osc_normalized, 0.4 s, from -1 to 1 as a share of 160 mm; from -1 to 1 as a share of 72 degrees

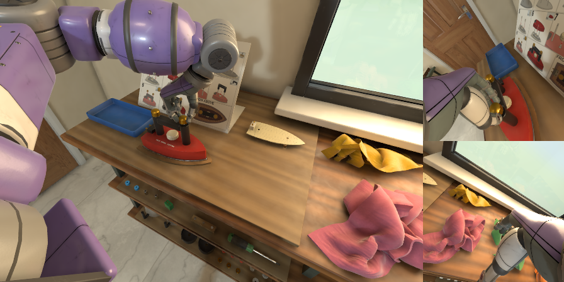R 462 -202 218, 0 0 -100, 100 0 0, 96, tips 15 -12 123, 21 106 124, 4 106 125, -13 107 122. L 443 389 154, 0 0 -100, 31 -95 0, 17, tips 14 -30 124, 23 -62 125, 6 -62 125, -10 -43 56. Base. Head 41 43. Camera 175 54 458, 55 48 -68, 65 -76 0

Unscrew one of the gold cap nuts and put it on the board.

[0.000, 0.000, 0.000, 0.000, 0.000, 0.000, -1.00, 0.000, 0.000, 0.000, 0.000, 0.000, 0.000, 0.000, 0.000, 0.000, 0.000, 0.000, 0.000, 0.000, 0.001, 0.086, 0.000, 0.000, -0.160, 0.97, 0.000, 0.000, 0.000, 0.002, -0.006, 0.004, 0.000, 0.000, 0.000, 0.000, 0.000, 0.000, 0.000, 0.000, 0.000, 0.000, 0.000]
